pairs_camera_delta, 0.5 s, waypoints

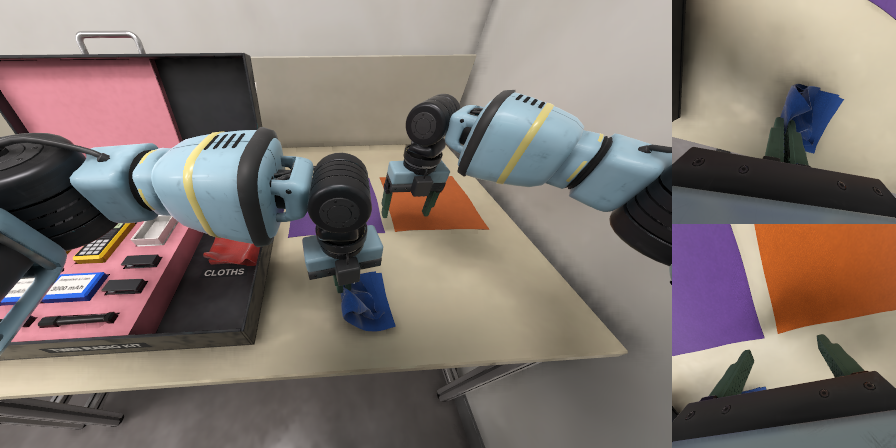R 165 -31 531, 0 71 71, 100 -4 5, 89. L 13 110 407, 4 70 71, 98 -17 11, 3. Base. Head 0 45. Camera 427, 0 -71 -71

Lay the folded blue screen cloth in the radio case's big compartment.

R: position x=+0 y=+0 z=+0 | L: position x=-50 y=-31 z=-31 rotation rx=+0.2 ry=+1.8 rz=+2.1 grip=+1 | base forward=+0 left=+0 turn_left=+0.0
